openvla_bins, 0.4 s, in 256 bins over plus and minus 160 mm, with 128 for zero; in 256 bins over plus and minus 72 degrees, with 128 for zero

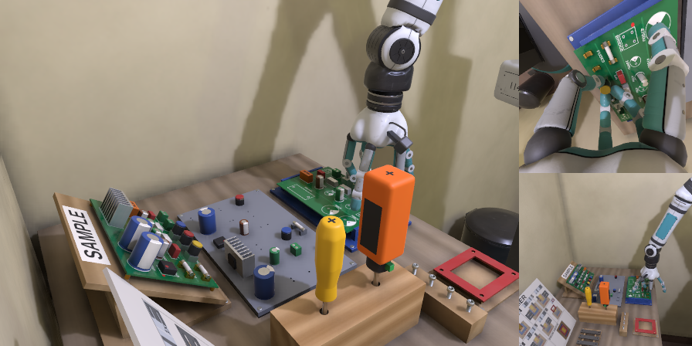R 214 19 774, -2 90 44, -67 -34 66, 15, tips 0 -16 145, 89 -29 145, 10 12 145, -9 12 145, -89 -29 145. Base. Camera 420, -3 -89 -45

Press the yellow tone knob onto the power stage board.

101 117 95 128 131 129 34 128 125 128 139 125 122 130 132 129 126 132 129 119 125 123 128 128 128
